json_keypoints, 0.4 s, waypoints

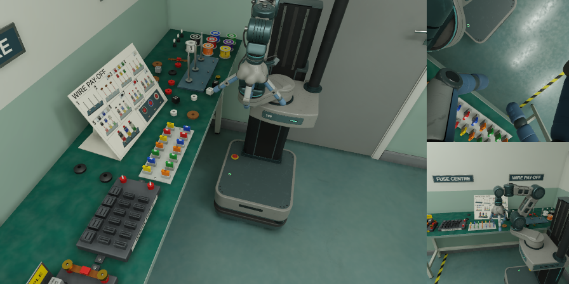R 346 -105 221, 0 0 -100, 100 -1 0, 44, tips 0 -31 158, 125 0 137, 0 31 157, -125 0 137. Base. Camera 1252 -35 869, -70 -15 -70, -25 97 5
{"arm": {"points": [346.6, -105.3, 340.8, 314.5, -105.2, 220.9, 378.2, -105.7, 220.7], "thumb": [0.0, -31.3, 157.7], "index": [124.7, 0.0, 137.4], "middle": [0.0, 31.4, 157.5], "ring": [-124.6, 0.0, 137.4]}, "base": [0.0, 0.0, 0.000]}

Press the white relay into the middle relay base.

{"arm": {"points": [292.7, -247.6, 350.7, 263.6, -234.2, 230.8, 321.8, -260.0, 230.7], "thumb": [0.0, -31.7, 157.8], "index": [124.1, 0.0, 137.6], "middle": [0.0, 32.0, 157.8], "ring": [-124.1, 0.0, 137.6]}, "base": [0.0, 0.0, -0.001]}
